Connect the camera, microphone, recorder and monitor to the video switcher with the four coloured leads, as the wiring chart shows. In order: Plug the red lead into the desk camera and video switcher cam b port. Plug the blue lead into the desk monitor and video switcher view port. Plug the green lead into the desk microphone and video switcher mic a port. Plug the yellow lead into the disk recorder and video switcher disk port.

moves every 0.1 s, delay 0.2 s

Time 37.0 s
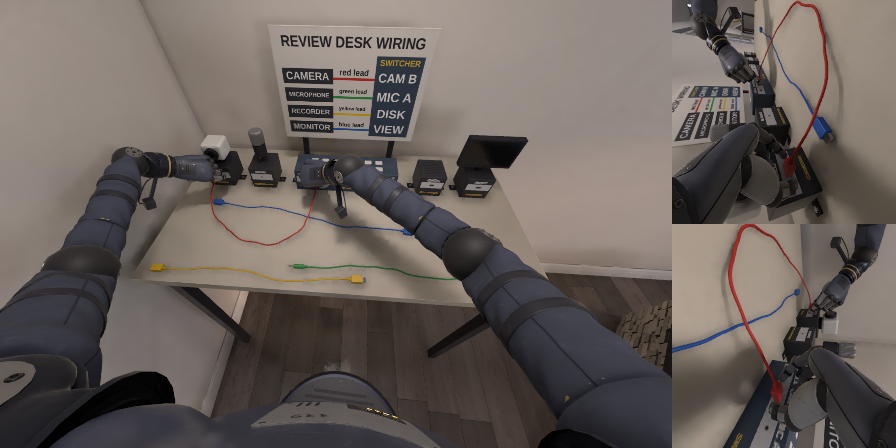C551 R486628396507571570400504505019t516523624i518571626m507543570r490540561l478539555e559588305 L403629402502572570400499504018t515476624i515429626m507456569r490459560l478460555e396589297

R499500498i498500500r500500502l500500502 L501500498m500500502
R499496494r500500502 L501497495r500500502
R500490490m500500501r500500502l500500502 L500492492m499500502l501500501
R503485484500501500500 L501489489500498500500r500500501
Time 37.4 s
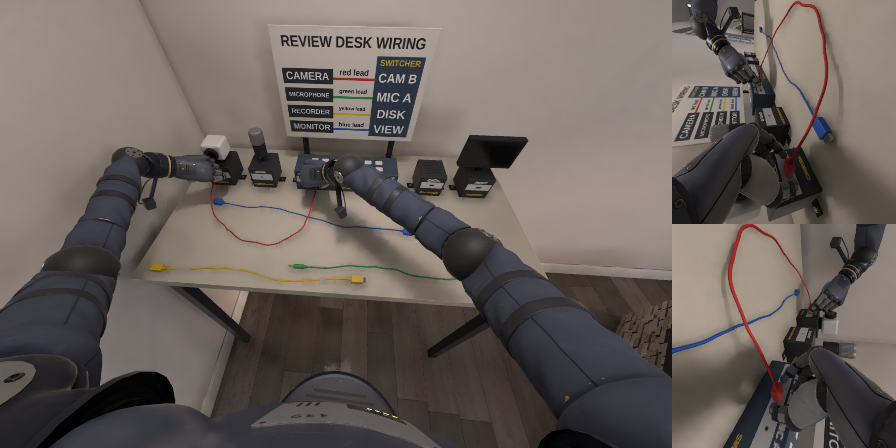C552 R485628395507571570400504505019t515523624i515571626m507543573r490540565l478539558e560588304 L403629401502572570400498504019t515477624i515429626m507457573r490460565l478460558e396590296

R508484479500504500500 L503488488500496500500m500500501
R513487480500508500500 L506488488500493500500l500501501
R515492483500513500500l501500500 L509491489500489500500e485503477
R517495486500517500500 L511494491500487500500
